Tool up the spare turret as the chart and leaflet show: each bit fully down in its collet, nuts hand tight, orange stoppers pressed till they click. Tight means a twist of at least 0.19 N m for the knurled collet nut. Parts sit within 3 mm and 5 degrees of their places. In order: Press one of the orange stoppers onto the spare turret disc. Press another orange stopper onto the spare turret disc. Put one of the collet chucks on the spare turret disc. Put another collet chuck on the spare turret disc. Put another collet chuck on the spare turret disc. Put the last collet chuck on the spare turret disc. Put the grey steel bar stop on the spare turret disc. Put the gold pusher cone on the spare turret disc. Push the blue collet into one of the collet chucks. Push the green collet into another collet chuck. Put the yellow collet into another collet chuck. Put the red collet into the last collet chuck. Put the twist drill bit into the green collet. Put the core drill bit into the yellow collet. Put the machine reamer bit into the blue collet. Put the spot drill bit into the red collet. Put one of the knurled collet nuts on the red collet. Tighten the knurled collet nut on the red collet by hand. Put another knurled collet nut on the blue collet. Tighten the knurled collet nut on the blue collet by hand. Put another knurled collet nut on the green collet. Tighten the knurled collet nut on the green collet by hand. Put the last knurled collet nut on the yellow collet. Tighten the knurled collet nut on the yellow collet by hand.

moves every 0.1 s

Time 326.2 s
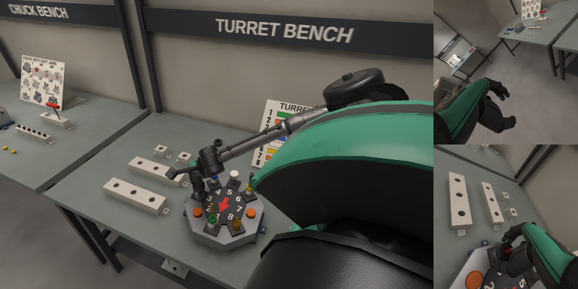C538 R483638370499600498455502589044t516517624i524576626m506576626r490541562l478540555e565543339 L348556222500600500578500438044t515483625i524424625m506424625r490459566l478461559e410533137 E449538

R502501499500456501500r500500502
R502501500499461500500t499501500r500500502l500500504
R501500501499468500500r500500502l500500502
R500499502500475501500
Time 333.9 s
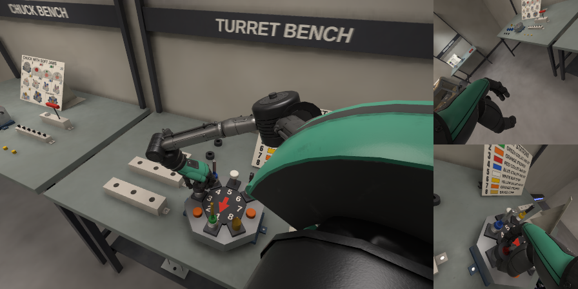C538 R484638371499600503599501517038t515520625i524572626m506574626r490543555l478542551e532556343 L348556222500600500578500438044t515483625i524424625m506424625r490459566l478461559e410533137 E449538

R499500500500465500500t500498500i499502500m500503500
R499500500500453500500t500496500i499504500m500503500e524487502
R499500499500447500500t500498500i500503500
R500500499500446500500i500503500r500499502l500499501
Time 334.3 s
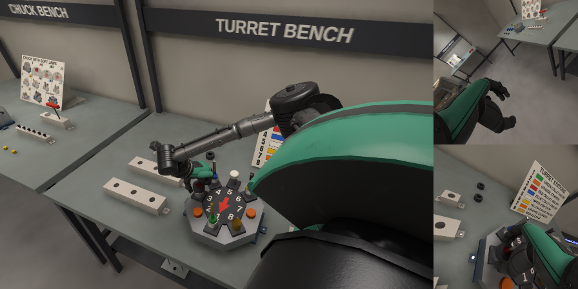C538 R484639371497600501566501575045t515517625i523576626m506577626r490543556l478542551e541551344 L348556222500600500578500438044t515483625i524424625m506424625r490459566l478461559e410533137 E449538

R500500499500446500500r500498506l501497503
R500500499500446500500t500501500m500499500r500499504l501497505
R500500499500446500500r500497504
R500500499499446500500i500499500r500499505l500500505
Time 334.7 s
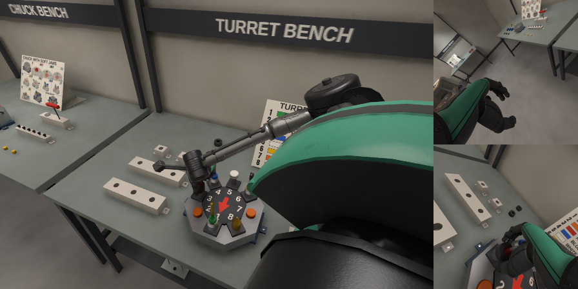C538 R483639370498600499494501600044t515517625i523577626m506576626r490540561l479539555e557547341 L348556222500600500578500438044t515483625i524424625m506424625r490459566l478461559e410533137 E449538

R501500499499446500500
R501500499500448500500
R502500499500457501500r500500502l500500502
R501500500499465501500
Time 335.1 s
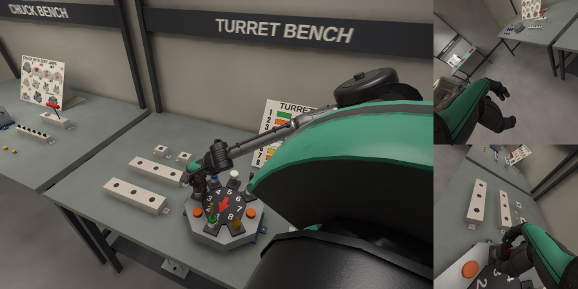C538 R484639369500600498432501574044t515517625i523576626m506576626r490540565l478539559e569542337 L348556222500600500578500438044t515483625i524424625m506424625r490459566l478461559e410533137 E449538

R501500501499469500500r500500501
R501500501499472500500
R501500501499475501500
R500499501500477501500
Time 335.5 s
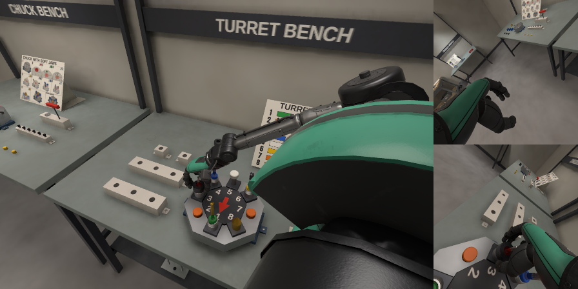C538 R484639370500600497409501542044t515517625i523576626m506576626r490540566l478539560e570542336 L348556222500600500578500438044t515483625i524424625m506424625r490459566l478461559e410533137 E449538

R500499500500478500500
R501500499500478500500
R501500499500475500500
R500500500500472500500
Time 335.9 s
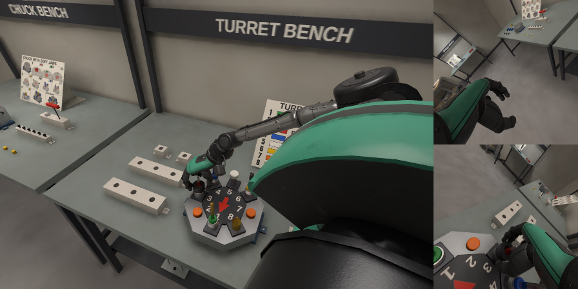C538 R484639370501600498401502510044t515517625i523576626m506576626r490540566l478539560e568542337 L348556222500600500578500438044t515483625i524424625m506424625r490459566l478461559e410533137 E449538

R499499500499470500500
R500499499499466500500
R501500499499458500500e473508511
R501500500499450500500
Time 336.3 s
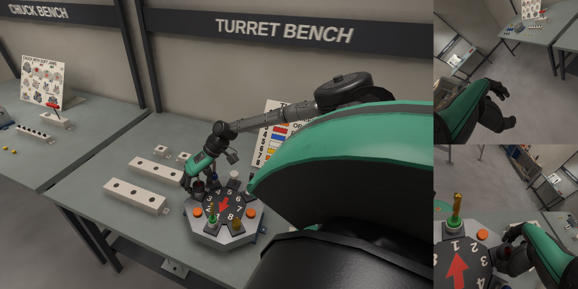C538 R485639369503600498406502466043t515517625i523576626m506576626r490540566l478539560e561545340 L348556222500600500578500438044t515483625i524424625m506424625r490459566l478461559e410533137 E449538

R500499501500446500500
R500500500500445500500
R500500501500445499500e450511508
R501500501500446499500
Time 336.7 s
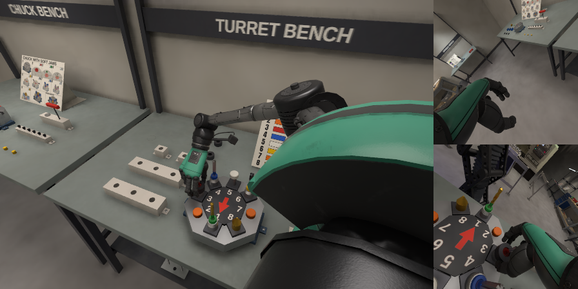C538 R484639370502600500466501406044t516517625i523576626m506576626r490540566l478539560e543550344 L348556222500600500578500438044t515483625i524424625m506424625r490459566l478461559e410533137 E449538

R501499502500446498500m500500499
R501499501500445498500
R500499501501445498500t499501500e464499500
R500500502501449499500
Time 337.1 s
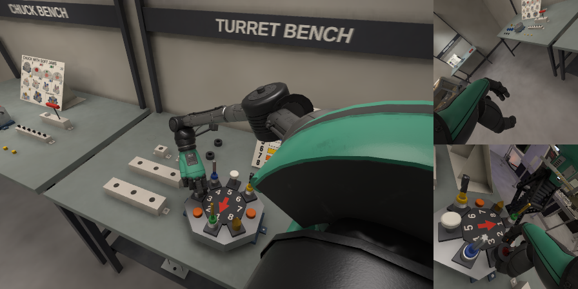C538 R485639370501600502533501406044t516517625i523576626m506576625r490540566l478539560e527552344 L348556222500600500578500438044t515483625i524424625m506424625r490459566l478461559e410533137 E449538

R500499502501458499500
R501500501501470499500
R500500501501485499500
hold
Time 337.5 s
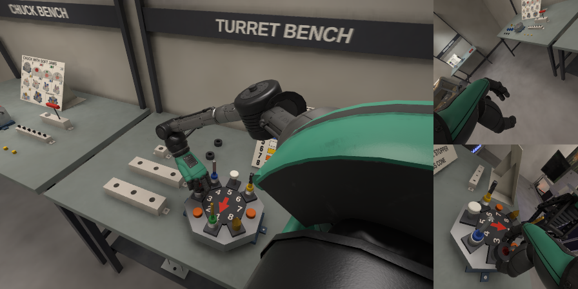C538 R484639370501600503571502430043t515518625i523576626m506576625r490540566l478539560e523551344 L348556222500600500578500438044t515483625i524424625m506424625r490459566l478461559e410533137 E449538

hold
hold
hold
R500500500500502500500t500505499i500495499m500497500
R500500500500504500500i500493499m500495500
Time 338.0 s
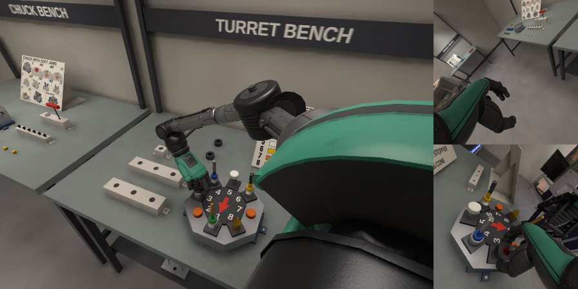C538 R485639371501600503570502429042t515519625i523575626m506575625r490540566l478539560e523551344 L348556222500600500578500438044t515483625i524424625m506424625r490459566l478461559e410533137 E449538

R501500500500509500500t500505500
R501500499500517500500t500499500i500501500m500495500
R501500499500532500500t501504500i500499500m500499500e508501500
R500500499500545500500t502512498i500496500m500496499r500501498l501500498
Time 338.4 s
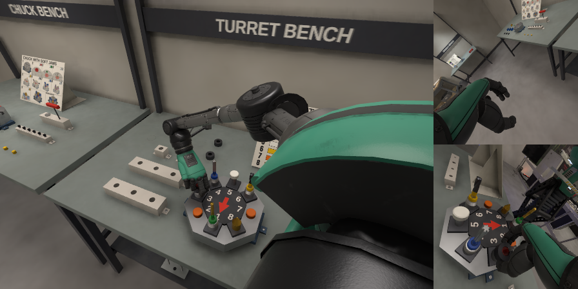C538 R485639370502600503542501409038t514519625i523571625m506572625r490540566l478539560e525552344 L348556222500600500578500438044t515483625i524424625m506424625r490459566l478461559e410533137 E449538

R500500499501552501500t503521495i499492498m500494497r500500497
R501500499501555501500i499492498m499493497l501500497
R502500498500555501500t503521495i499490498m499492498r500500497e542494501
R502500498500555501500r500500497l501500497
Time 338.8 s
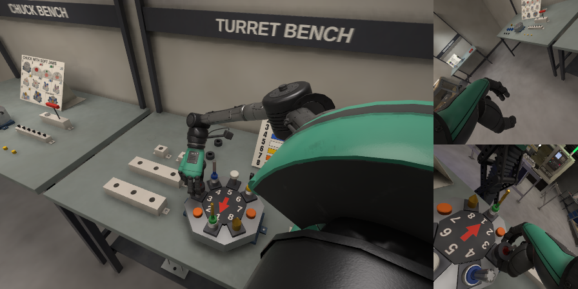C538 R484639370503600501466502406035t513521624i524570625m506571625r490540562l479539557e538551344 L348556222500600500578500438044t515483625i524424625m506424625r490459566l478461559e410533136 E449538

R501500498500555501500r500500497
R501500498500555501500t505520496r500500497l500500498
R500500498500554501500t506520496r500500497l500500498
R500500498501553501500
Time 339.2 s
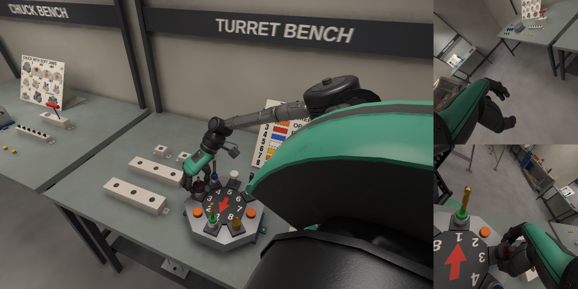C538 R484639370503600498410502457034t513521624i524570625m506570625r491540559l479539554e557547341 L348556222500600500578500438044t515483625i524424625m506424625r490459566l478461559e410533137 E449538

R500500497501547501500r500501498l500501498
R500500497501539501500
R500500498500534500500
R500500498500530500500t506520495r499501499l500501499
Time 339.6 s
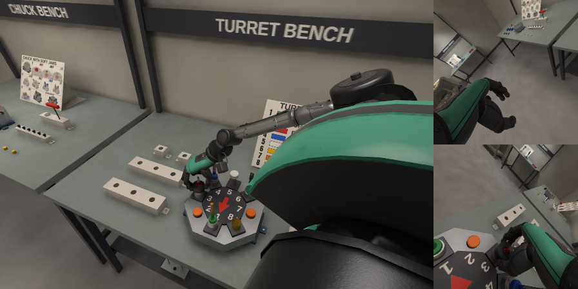C538 R484639370502600497401502511034t513521624i524570626m506571625r491541557l479540552e567543337 L348556222500600500578500438044t515483625i524424625m506424625r490459566l478461559e410533137 E449538

R500500498500526501500
R500500497501522501500
R499500497501521500500r500501499l500501499
R499500497500522500500
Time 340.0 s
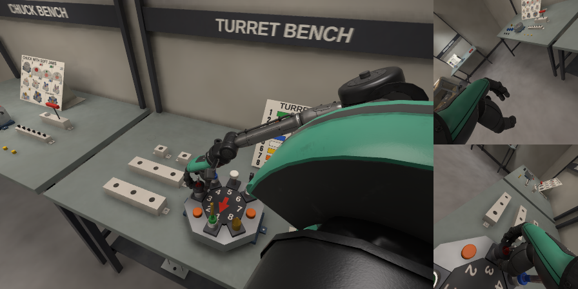C538 R484639370500600497410501543034t514522624i524571626m506571625r490542556l478542551e570542336 L348556222500600500578500438044t515483625i524424625m506424625r490459566l478461559e410533137 E449538

R499500498500524500500
R499500498500526500500
R498500498501528500500
R498500498501531500500
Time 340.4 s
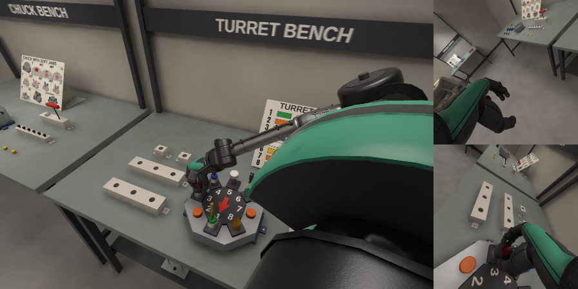C538 R484639370499600497432501574034t514522624i524571626m506571625r490542556l478542551e570542336 L348556222500600500578500438044t515483625i524424625m506424625r490459566l478461559e410533137 E449538

R498500499500539500500e486504508
R497500499500548501500
R497499500501553500500i498489497r500501500
R497499500501554500500e462512514
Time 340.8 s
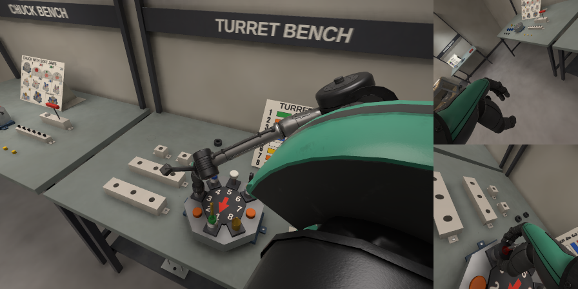C538 R484639370497600498495501600034t515522624i524571626m506571625r490543556l478542551e562545339 L348556222500600500578500438044t515483625i524424625m506424625r490459566l478461559e410533137 E449538

R498499500501555500500
R498499501501555500500
R499499501500554499500
R499499501500554499500
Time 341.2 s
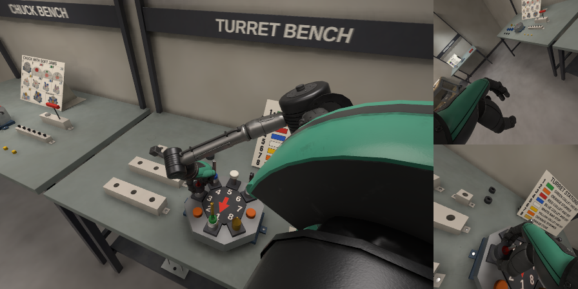C538 R484639371497600501566501575034t515521624i523571625m506570625r490543556l478542551e546551344 L348556222500600500578500438044t515483625i524424625m506424625r490459566l478461559e410533137 E449538

R499499501500555500500e463511502
R500499500500553500500
R500499500500544500500
R500499500500532500500
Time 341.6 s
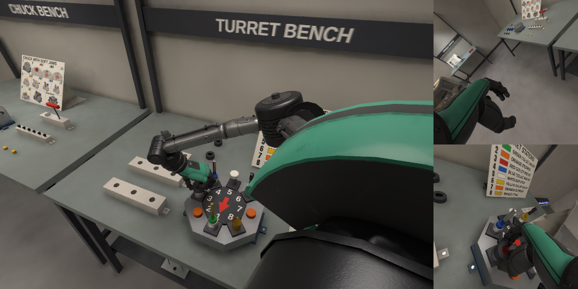C538 R484639370498600503599502516034t515521624i523571625m506570625r490543556l478542551e534556343 L348556222500600500578500438044t515483625i524424625m506424625r490459566l478461559e410533137 E449538

R500499501500517500500
R500499501500506500500
hold
hold
R500499501500498500500t503515497i499492498m501494498
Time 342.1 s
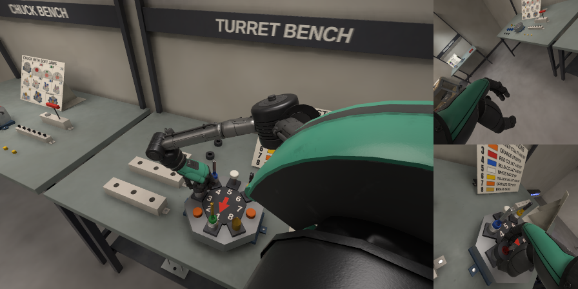C538 R484639371498600503600502506034t515521624i523571625m506570625r490543556l478542551e532557343 L348556222500600500578500438044t515483625i524424625m506424625r490459566l478461559e410533137 E449538

R500499501500496500500t501505499i500497499m500498499
R500499501500490500500t500499500i500501500m500501500
R499499501500483500500t500499500i500501500
R499499501500468500500t500498500i500502500m500502500
